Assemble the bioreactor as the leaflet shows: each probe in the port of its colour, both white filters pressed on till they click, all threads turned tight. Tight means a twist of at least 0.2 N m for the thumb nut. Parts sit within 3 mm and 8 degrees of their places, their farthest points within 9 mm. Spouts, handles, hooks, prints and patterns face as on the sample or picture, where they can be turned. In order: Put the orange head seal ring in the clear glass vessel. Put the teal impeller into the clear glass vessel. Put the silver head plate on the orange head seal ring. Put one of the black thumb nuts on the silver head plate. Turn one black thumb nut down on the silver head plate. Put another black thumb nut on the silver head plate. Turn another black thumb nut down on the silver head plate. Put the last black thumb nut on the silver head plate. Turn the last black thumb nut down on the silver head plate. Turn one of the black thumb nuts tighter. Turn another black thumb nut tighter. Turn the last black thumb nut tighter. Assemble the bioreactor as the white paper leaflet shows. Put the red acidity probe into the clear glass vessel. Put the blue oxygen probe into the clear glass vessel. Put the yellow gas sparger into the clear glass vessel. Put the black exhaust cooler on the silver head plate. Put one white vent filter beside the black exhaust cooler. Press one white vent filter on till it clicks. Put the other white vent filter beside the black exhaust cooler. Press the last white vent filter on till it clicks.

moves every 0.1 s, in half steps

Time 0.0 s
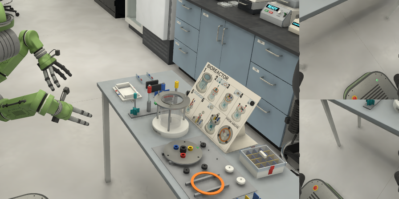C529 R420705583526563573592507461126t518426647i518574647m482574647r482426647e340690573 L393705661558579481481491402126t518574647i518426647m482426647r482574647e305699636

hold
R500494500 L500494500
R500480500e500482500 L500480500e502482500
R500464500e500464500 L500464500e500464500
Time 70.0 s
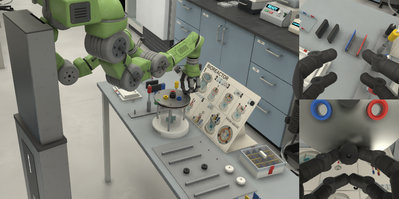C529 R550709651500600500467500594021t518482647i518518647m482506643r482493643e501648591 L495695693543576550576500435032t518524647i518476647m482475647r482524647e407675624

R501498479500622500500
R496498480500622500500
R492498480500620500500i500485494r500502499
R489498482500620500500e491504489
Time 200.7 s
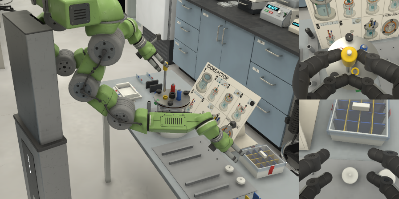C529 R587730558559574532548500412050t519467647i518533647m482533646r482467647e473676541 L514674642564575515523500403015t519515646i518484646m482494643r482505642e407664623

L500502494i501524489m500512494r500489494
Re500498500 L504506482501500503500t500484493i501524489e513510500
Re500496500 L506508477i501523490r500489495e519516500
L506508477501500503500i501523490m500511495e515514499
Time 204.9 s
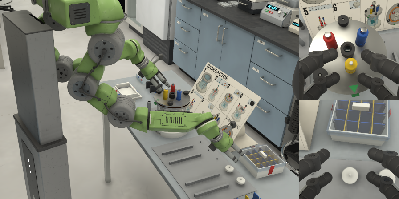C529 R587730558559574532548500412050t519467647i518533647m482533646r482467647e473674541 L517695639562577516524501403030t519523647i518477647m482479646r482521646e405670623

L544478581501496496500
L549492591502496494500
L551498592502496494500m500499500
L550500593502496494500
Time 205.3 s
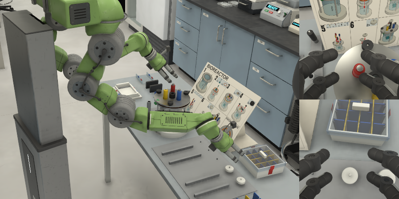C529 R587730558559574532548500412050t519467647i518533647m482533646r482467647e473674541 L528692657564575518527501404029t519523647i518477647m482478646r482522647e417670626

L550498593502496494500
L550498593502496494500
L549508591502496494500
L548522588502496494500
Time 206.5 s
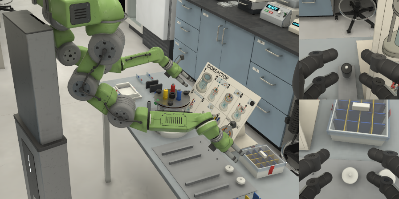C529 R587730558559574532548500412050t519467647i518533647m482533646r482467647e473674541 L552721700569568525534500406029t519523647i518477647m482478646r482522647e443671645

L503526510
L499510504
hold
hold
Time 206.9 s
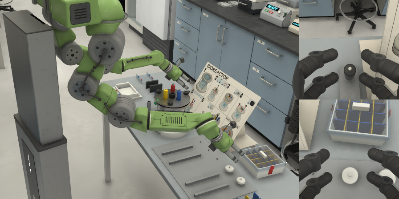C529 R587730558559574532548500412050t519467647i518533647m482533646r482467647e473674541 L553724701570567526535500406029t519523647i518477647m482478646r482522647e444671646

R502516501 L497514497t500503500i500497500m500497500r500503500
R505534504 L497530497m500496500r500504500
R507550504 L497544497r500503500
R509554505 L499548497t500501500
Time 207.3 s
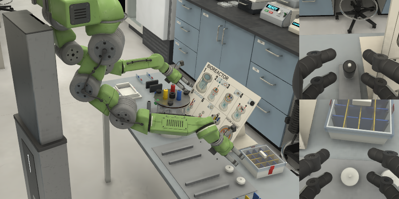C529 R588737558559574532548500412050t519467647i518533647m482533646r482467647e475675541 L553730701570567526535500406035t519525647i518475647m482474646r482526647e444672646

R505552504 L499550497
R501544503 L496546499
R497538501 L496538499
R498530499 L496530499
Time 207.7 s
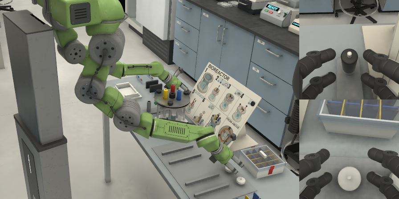C529 R589747559558574532548500412050t519467647i518533647m482533646r482467647e478678541 L553740700570567525535500406035t519526647i518474647m482474646r482525646e446673647

R498518499 L498516499502500501500
hold
Lr500502500
hold
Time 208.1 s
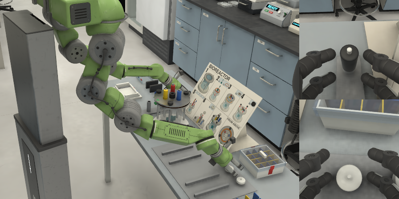C529 R589749559559574532548500412050t519467647i518533647m482533646r482467647e479679541 L553742700569567526534501406035t519526647i518474647m482474646r482526646e446674647

hold
hold
Rm500485501r500515500
Lr500499500
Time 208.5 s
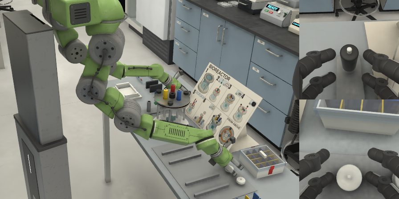C529 R589749559559574532548500412050t519467647i518533647m482526647r482474647e479679541 L553742700569567526534501406035t519526647i518474647m482474646r482527646e446674647

Rm500488500
Rm500491499r500509499
R498498499500498500500m500488497r500512497
hold
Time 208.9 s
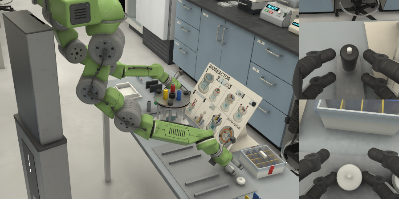C529 R589749559558574532549500413050t519467647i518533647m482523648r482476648e479678541 L553742700569567526534501406035t519526647i518474647m482474646r482526646e446674647

hold
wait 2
R497482501 Lt500494500i500506500m500505500r500495500
R497464501 L500498500t500489500i500512500m500511500r500489500
R496450505 Lt500488500i500512500m500511500r500489500
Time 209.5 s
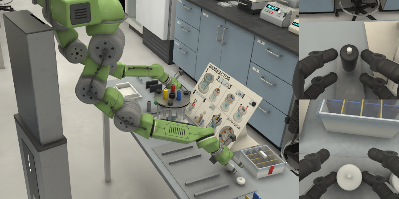C529 R589746559558574532549500413050t519467647i518533647m482523648r482476648e478678541 L553742700569567526535501406025t519520647i518479647m482478646r482521646e447673647

R492444512499500502500 Lt500495500i500506500m500510500r500494500
R486440527497498503500 Lt500501499i500500499m500505500r500495500
R479440543496496507500 Lt500491497i500513495m500508497r500492497
R472438562495494509500 Lt500476489i500533484m500526486r500473486
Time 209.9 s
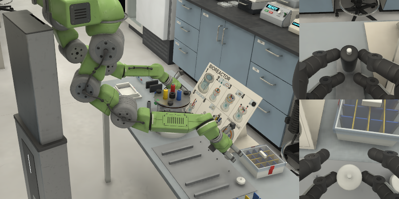C529 R586734564556577532550499413050t519467647i518533647m482523648r482476648e475674542 L553742700569567526535501406020t519518647i518482647m482488646r482513646e447673647

R466434573492494510500 L497496501t500465480i500547469m500539472r500460471
R464432581492492512500 L497480501t500462476i500551462m500537470r500462470
R464432581492492512500 L496460499t500463477i500550464m500535473r500465473
R464432581494492513500 L496438494t500466480i500548468m500532477r500468477
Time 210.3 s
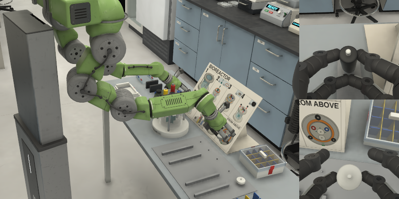C529 R579720581549582529554498416050t519467647i518533647m482523648r482476648e473668544 L553738701569567526534501406016t519515646i518483647m482495642r482504642e446673647

R462434580494492513500 L492424487501502498500t500472485i500541476m500525484r500475484
R464434581494492513500 L486412474500506500500t500476488i500537480m500521488r500479488
R464436579494492513500e529480527 L478408459500510500500t500473485i500541476m500525484r500475484
R470442568494492511500e531488528 L475404451500512500500t500469483i500545472m500529480r500471480e464498475
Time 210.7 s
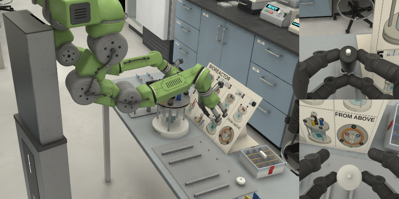C529 R572707597540588527559499419050t519467647i518533647m482523648r482476648e477663549 L550721695570567524531501405016t519515646i518482647m482495642r482505642e439672642

R474452557494492511500e529486527 L473406449498512499500t500467480i500548467m500532476r500468476e468500476
R479464542e522486522 L475406449498512499500t500465478i500549465m500534474r500466474e482500490
R486474529498496506500e516494516 L476406447500512500500t500466479i500549466m500533475r500467475e477490481
R491488514 L472414440500512500500
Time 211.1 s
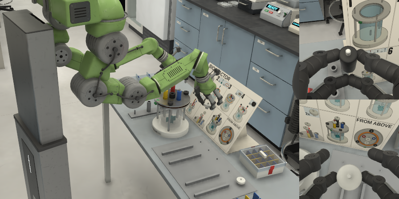C529 R567699607534590526562499421050t519467647i518533647m482523648r482476648e481661553 L545701685572567517523500403016t519515646i518483647m482495642r482504642e432672637

R496494505 L468422432500512500500
R498498499502500501500 L462440419500514500500
R498498499 L459454410500514500500
L459466405497516501500
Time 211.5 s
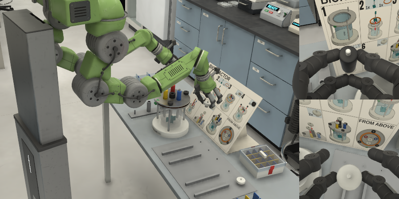C529 R567698608533591526562500422050t519467647i518533647m482523648r482476648e482661553 L537688668574567511514501401016t519515646i518483647m482495642r482504642e424671631

L459472403497514501500
L455482404500512500500
L454494406500512500500
L460516425
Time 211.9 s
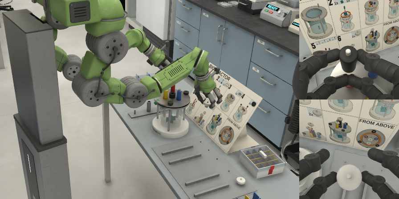C529 R567699608533591526562500422050t519467647i518533647m482523648r482476648e482661553 L528684649574567505506501400016t519515646i518483647m482495642r482504642e413671625

L470536445
R498498499 L484544471
L495538490
L498522499500502500500
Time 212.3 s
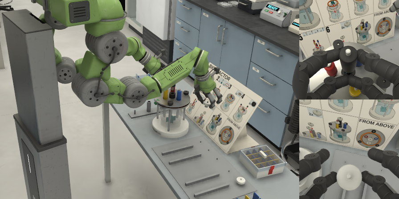C529 R567698608533591526562500422050t519467647i518533647m482523648r482476648e482661553 L525692641574567504505501400016t519515646i518483647m482495642r482504642e407673623

hold
hold
hold
Lm500492503r500508503
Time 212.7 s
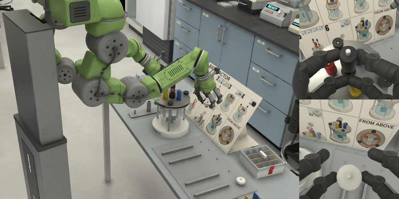C529 R567698608533591526562500422050t519467647i518533647m482523648r482476648e482661553 L525693641574567503504501400016t519515646i518483647m482495642r482504642e406673623

Lm500482505r500518505
Lm500479506r500521506
Lm500479505r500521505
Lm500478503r500522503
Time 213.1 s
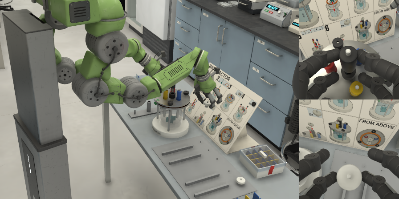C529 R567698608533591526562500422050t519467647i518533647m482523648r482476648e482661553 L525693641574567503504501400016t519515646i518483647m482475648r482524648e406673623

Lm500478502r500522502
Lm500478500r500522500
Lm500478498r500523498
Lm500480497r500520497
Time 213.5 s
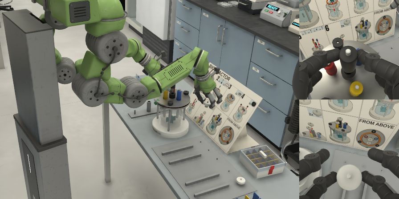C529 R567698608533591526562500422050t519467647i518533647m482523648r482476648e482661553 L525693641574567503504501400016t519515646i518483647m482449649r482550649e406673623

hold
hold
hold
L499504497
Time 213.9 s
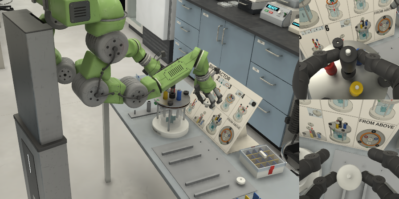C529 R567698608533591526562500422050t519467647i518533647m482523648r482476648e482661553 L525693641574567503504501400016t519515646i518483647m482436647r482563647e406673623

L499508497502500501500
L498512499
L498514499
L498514499
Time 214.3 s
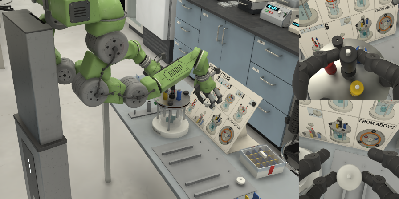C529 R567698608533591526562500422050t519467647i518533647m482523648r482476648e482661553 L525696641574567504504502400016t519515646i518483647m482436647r482564647e406674623

L498512499
L498508499
hold
hold
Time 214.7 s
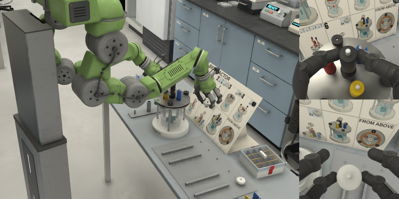C529 R567698608533591526562500422050t519467647i518533647m482523648r482476648e482661553 L525697641574567504504502400016t519514646i518482647m482436647r482564647e406674623

L498514499
L498522499
L496526499
L496530499
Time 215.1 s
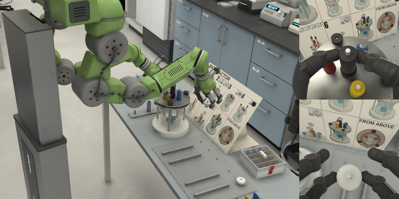C529 R567698608533591526562500422050t519467647i518533647m482523648r482476648e482661553 L525699641575567504504502400016t519514646i518482647m482436647r482564647e405675623

L496530499
L496528499
L496520499
L496520499501500503500
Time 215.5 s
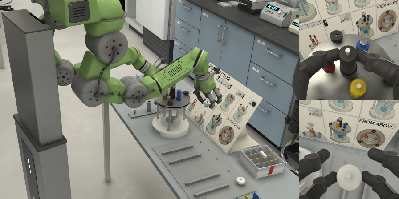C529 R567698608533591526562500422050t519467647i518533647m482523648r482476648e482661553 L525701641575566504504502400016t519514646i518482647m482436647r482564647e405675623

hold
hold
L496512499t500474486i500540478
L496504499t500491496i500515495
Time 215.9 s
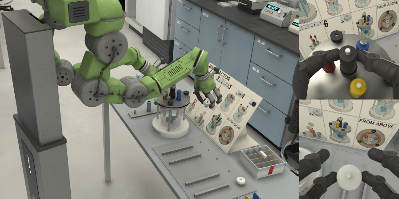C529 R567698608533591526562500422050t519467647i518533647m482523648r482476648e482661553 L525701641575566505504502400016t519514646i518482647m482436647r482564647e404675623

L498500499t500501500i500500501
L498496499t500501500i500499500m500498500r500502500
L498494499t500501500i500499500m500497500r500503500
L498492499t500501499i500499499m500497500r500503500
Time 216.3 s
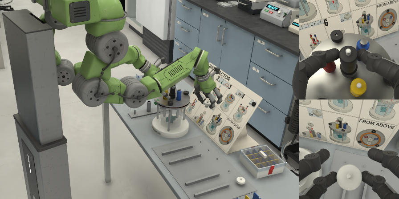C529 R567698608533591526562500422050t519467647i518533647m482523648r482476648e482661553 L525701641574567504504502400021t519517646i518480647m482434647r482565647e405675623

L498480499t500507500i500494499m500494500r500506500
R496498501 L496466499t499518500i500484499m500494500r500507500
R483496507501500498500 L497448501t499521501i500481500r500505500
R468492514504498495500 L499438510t499518500i500483500m500499500r500500499
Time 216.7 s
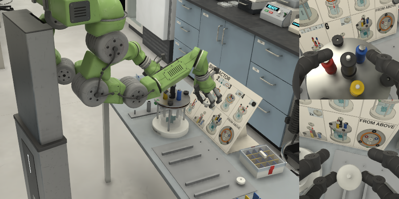C529 R566698608533590526562500422050t519467647i518533647m482523648r482476648e481661553 L525694642574567504504502400050t519533646i518467647m482427647r482573647e406673623

R450486523506496494500e464516488 L500446542499502502500m500502500r500497500
R435482530507494492500e457520485 L501464577t500504500m500504500r500496500
R421480538508494490500e448516478 L505482597497502501500m500504500r500496500
R410478545510492491500e446510473 L507492604497502501500m500504499r500496500
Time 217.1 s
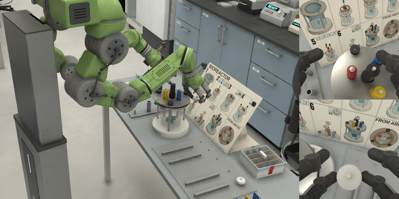C529 R553695615538587532565500424050t519467647i518533647m482523648r482476648e471664550 L526686655574568503502501400069t518543646i518458647m482431647r482568647e413671626

R405476548512492489500e449510470 L506498606499504502500m500504500r500496500e527494520
R403478547512492489500e457508466 L505500603m500504500r500496500e541486542
R404482545510492489500e465506467 L505498601499502502500m500504500r500496500e543486548
R407488544510492489500 L505496597499502502500m500504500r500496500
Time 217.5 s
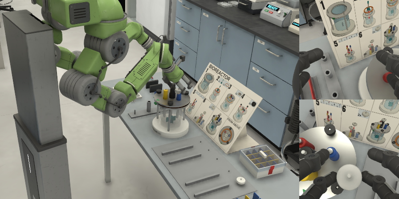C529 R533690625543580541569500428050t519467647i518533647m482523648r482476648e462666542 L527686677573568500500500400069t518543647i518457647m482436647r482563647e422669635

R419494540510494491500 L505496584m500504500r500496500
R431498535509494492500 L503496571m500504500r500496500
R449500525506496496500 L501498551502500501500m500505500r500496500
R463500515503496497500 L501496534m500505500r500495500
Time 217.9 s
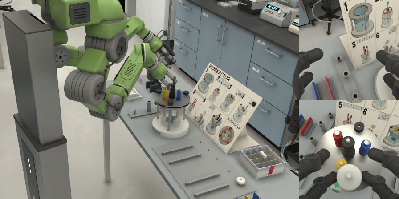C529 R519689633546575547571500430050t519467647i518533647m482523648r482476648e459667537 L528686693572569499499500400069t518543647i518457647m482441647r482558647e428666644

R479500505 L499498515500500500500m500505500r500495500
L499498504m500505500r500495500
Lm500505500r500495500
R501498498 L499498497m500504500r500495500
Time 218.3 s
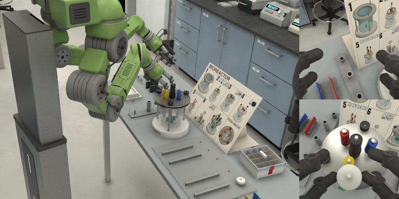C529 R516689634546575548572500431050t519467647i518533647m482523648r482476648e459667536 L528685695572569499498500400070t518543647i518457647m482447647r482552647e429665646

Lm500504500r500495500
Lm500505500r500495500
Lm500505500r500495500
R499500502 Lm500505500r500495500
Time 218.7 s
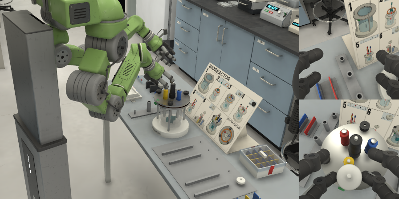C529 R517689634546575548572500431050t519467647i518533647m482523648r482476648e459667537 L528685695572569499499500400070t518543647i518457647m482452647r482547647e429665645

R511500512 Lm500505500
R520500522
R525502526 Lm500502500
R520506522
